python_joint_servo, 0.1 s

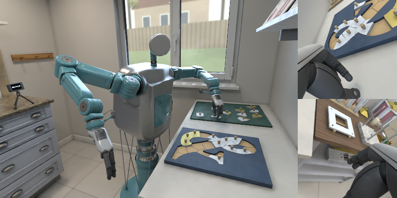R joints 70 147 -90 137 -106 30 -147, 198 -540 122, -5 0 -100, 88 -47 -5, 96, tips 15 -12 123, 21 106 124, 4 106 125. L joints 88 76 -91 129 75 -45 7, 419 229 77, 0 0 -100, -65 76 0, 9, tips 15 -30 124, 15 -64 126, 7 -43 74. Torso joints 260. Base. Camera 635 -908 527, -52 80 -28, 84 54 -4
right.servo_j([1.224, 2.561, -1.569, 2.395, -1.852, 0.521, -2.573])
right.gripper.move(0.096)
right.move_thumb(0.015, -0.012, 0.123)
right.move_index(0.021, 0.106, 0.124)
right.move_middle(0.004, 0.106, 0.125)
left.servo_j([1.530, 1.320, -1.592, 2.257, 1.317, -0.790, 0.121])
left.gripper.move(0.009)
left.move_thumb(0.015, -0.030, 0.124)
left.move_index(0.015, -0.064, 0.126)
left.move_middle(0.007, -0.043, 0.074)
torso.move(0.260)
base.move(0.000, 0.000, 0.000)

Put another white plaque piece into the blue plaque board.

right.servo_j([1.224, 2.561, -1.569, 2.395, -1.854, 0.523, -2.571])
left.servo_j([1.504, 1.497, -1.580, 2.253, 1.432, -0.749, -0.045])
left.move_index(0.015, -0.063, 0.125)
